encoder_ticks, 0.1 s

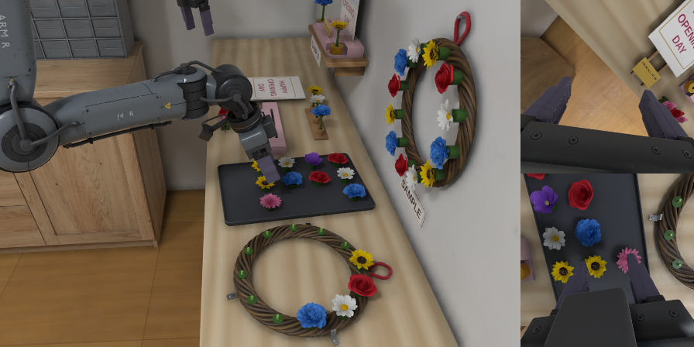R joints -17 9 -16 107 24 -68 10, 389 -231 92, 36 -10 -93, -26 -97 0, 54. L joints 35 64 -54 94 -66 -20 -58, 445 404 176, 14 -7 -99, 27 -96 11, 94. Torso joints 616. Base. Camera 74 -872 644, 33 71 -62, 91 -41 0
1851,2146,1861,3263,2324,1277,2157,54,2449,2775,1437,3112,1291,1816,1393,94,616,0,0,2048

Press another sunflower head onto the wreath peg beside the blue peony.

1917,2168,1727,3221,2430,1263,2171,54,2449,2776,1437,3112,1292,1817,1393,94,616,0,0,2048
